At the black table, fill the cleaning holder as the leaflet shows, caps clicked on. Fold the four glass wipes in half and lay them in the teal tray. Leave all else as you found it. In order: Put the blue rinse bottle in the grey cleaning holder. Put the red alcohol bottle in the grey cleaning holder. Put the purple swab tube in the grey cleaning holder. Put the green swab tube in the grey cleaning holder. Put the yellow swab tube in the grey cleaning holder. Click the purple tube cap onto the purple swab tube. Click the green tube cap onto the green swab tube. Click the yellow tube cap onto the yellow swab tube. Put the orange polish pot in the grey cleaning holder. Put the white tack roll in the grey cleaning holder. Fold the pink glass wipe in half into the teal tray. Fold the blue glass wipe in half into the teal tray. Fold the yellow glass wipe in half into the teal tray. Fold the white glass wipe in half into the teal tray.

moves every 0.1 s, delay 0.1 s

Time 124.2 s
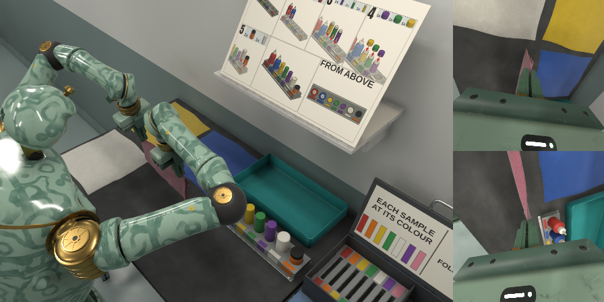C541 R472700457516598513573479565002e502658391 L438700497515598514573479565002e367644527

R527492525508500492500 L526493524507499492500
R527493525508499492500 L526494524507499492500
R527494525508499491500e500504504 L526494524508500491500
R527495525508499491500 L526495524508500491500
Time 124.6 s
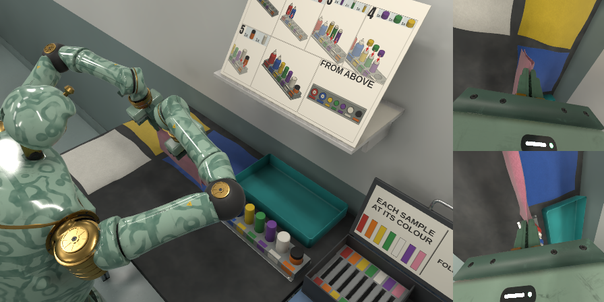C541 R484697469527593524569464562002e501657392 L449697508526594524569465563002e370647527

R527496525508499491500 L526496524508500490500
R527496525508499491500 L526496524508500490500
R526496525509499491500 L526496524508499491500
R527496526509499490500 L526496523509499491500
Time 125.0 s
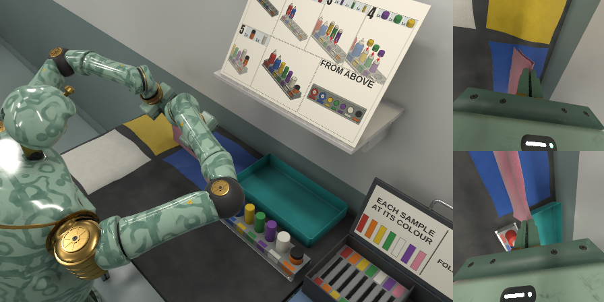C541 R496695480538586534563449558002e501659395 L460696519537586534563449558002e373651528

R528496525509500490500 L526495523509500490500
R527496525509500491500 L525496523508500490500
R523496522508499492500 L522496520507500491500
R520497518506499493500e499501503 L519496517507500493500
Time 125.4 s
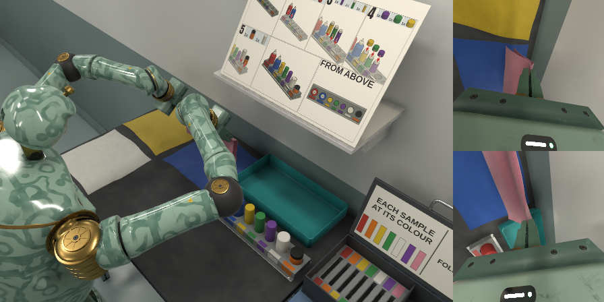C541 R508694491548575544555434552002e501662398 L471695530547576544555435552002e376656528

R514497513505499495500e499499502 L514497511505500495500
R507498508504500497500 L508498507503500496500
R503499503502500498500 L504498503
hold
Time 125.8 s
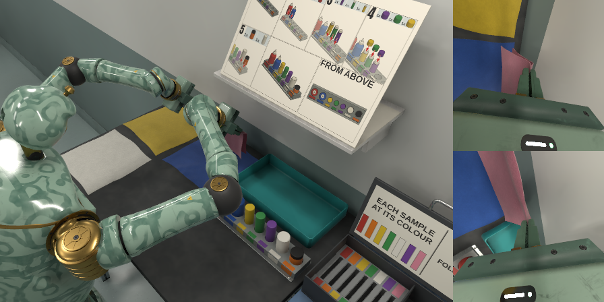C541 R513693496552569549550428548002e500662399 L477694535552570549551429548002e378658527

hold
hold
R499499500
hold
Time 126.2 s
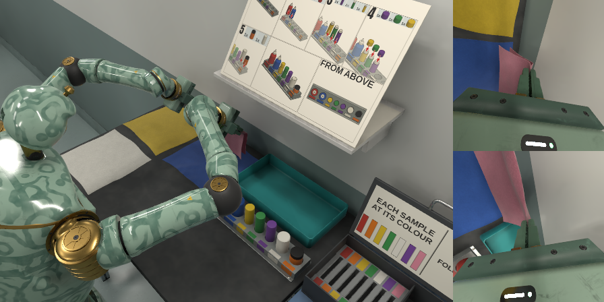C541 R513693496553569549550428548002e500662399 L477694535552570549551429548002e378658527

hold
hold
B500495500
B500485500
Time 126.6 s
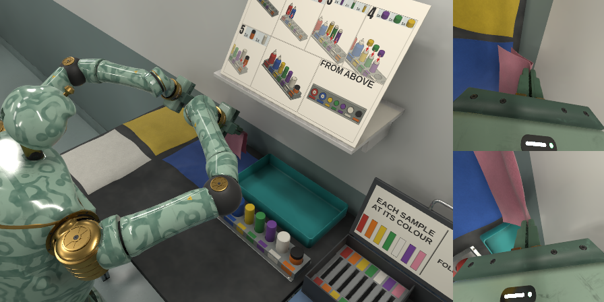C541 R513693497553569549550428548002e500662399 L477694535552570549551429548002e378658527

B500474500
L501499497 B500463500
B500455500
B501448500
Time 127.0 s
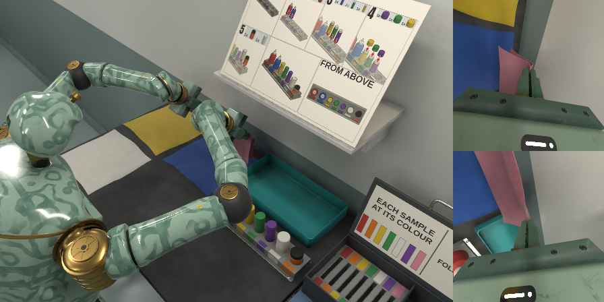C541 R522693487553569549550428548002e511662387 L486694525552570549551429548002e389658516

B501443500
B500439501
B500437501
B500437500
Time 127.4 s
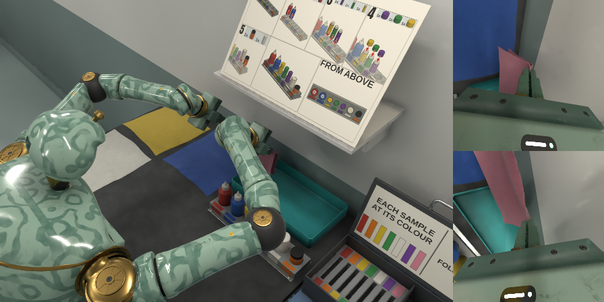C541 R540693468553569549550428548002e530662368 L504694507552570549551429548002e408658496

B500440500
B501443500
B501450500
B500458500
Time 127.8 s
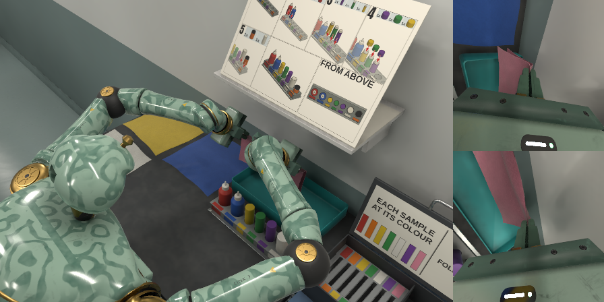C541 R559693449552569550550428548002e547662351 L522694488552570549551429548002e425658479

B500467500
B500477500
B500489500
hold
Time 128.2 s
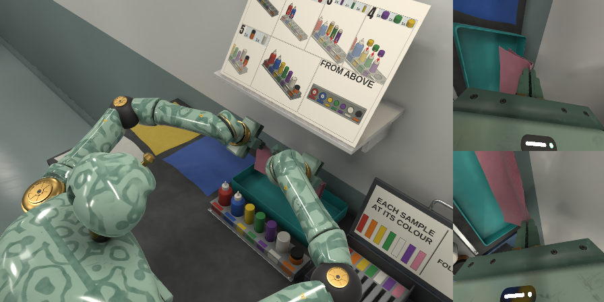C541 R567693440552569550550428548002e554662343 L531694479552570549551429548002e432658471

L498499501500500499500
hold
hold
hold
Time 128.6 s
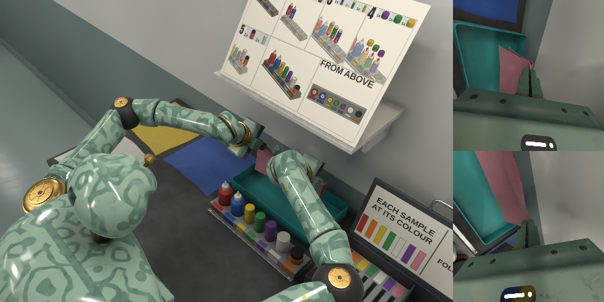C541 R567693440553569550550428548002e554662343 L531694478552570549550428548002e432658471

hold
hold
hold
hold
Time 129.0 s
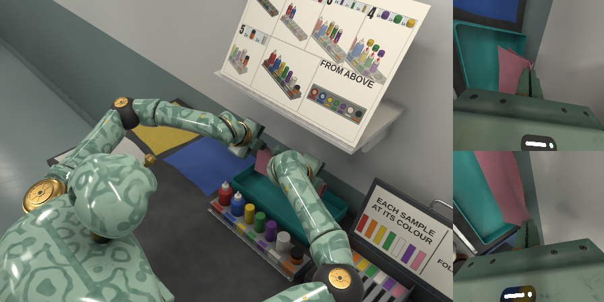C541 R567693440553569550550428548002e554662343 L531694478552570549550428548002e432658471

hold
hold
hold
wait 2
R501500501 L501500501
